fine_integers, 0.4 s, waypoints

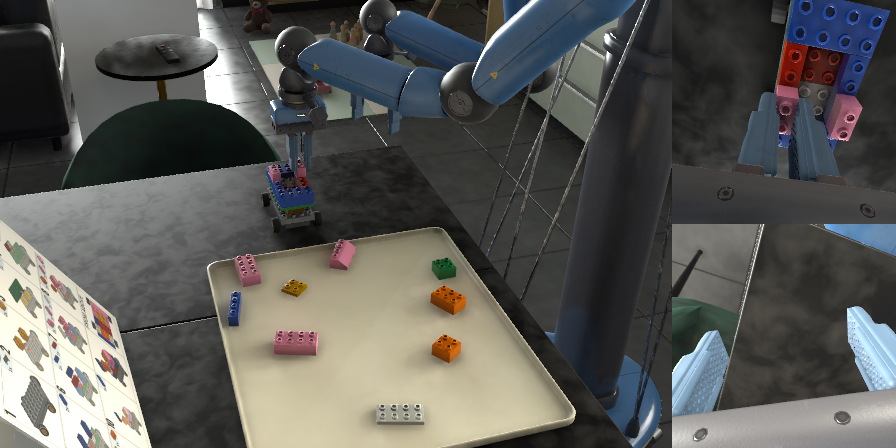R 281 -328 840, 1 -1 -100, -50 87 -1, 94. L 485 -154 855, 1 -1 -100, 100 2 1, 14. Base. Camera 747 1131 1542, -21 -82 -53, -97 26 -1
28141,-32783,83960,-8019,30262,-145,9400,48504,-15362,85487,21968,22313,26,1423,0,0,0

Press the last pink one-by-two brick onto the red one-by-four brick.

28284,-32819,83906,-8024,30278,-132,9400,48513,-15255,84761,22029,22367,-66,23,12,-2,-2
